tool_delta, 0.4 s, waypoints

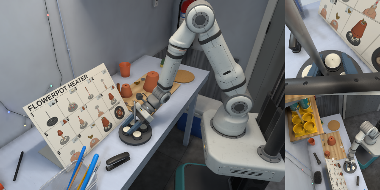R -71 658 672, -71 56 -42, -51 0 86, 43. Camera 1500, 0 57 82, 100 0 0

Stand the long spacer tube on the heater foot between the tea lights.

R528500480
